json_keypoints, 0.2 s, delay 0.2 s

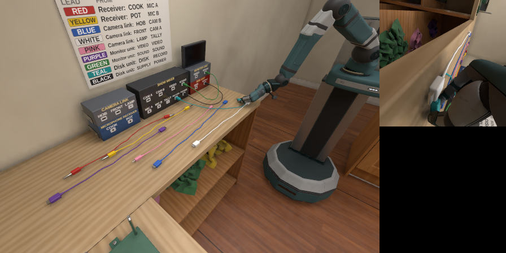R 513 -426 14, 11 -83 -54, 99 13 0, 6, tips 14 31 124, 15 60 126, 7 43 71. Base. Camera 1400 -29 540, -58 -53 -62, -67 74 0
{"arm": {"points": [499.9, -326.1, 78.9, 499.7, -427.7, 13.8, 525.5, -424.5, 13.8], "thumb": [14.4, 31.0, 124.3], "index": [15.5, 60.4, 125.7], "middle": [6.5, 43.5, 70.5]}, "base": [0.0, 0.0, 0.000]}

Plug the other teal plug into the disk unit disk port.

{"arm": {"points": [499.8, -325.8, 78.7, 502.7, -427.0, 13.5, 522.5, -424.4, 13.5], "thumb": [14.6, 34.1, 123.7], "index": [15.9, 56.9, 124.8], "middle": [6.4, 43.3, 70.6]}, "base": [-0.3, 0.0, 0.000]}
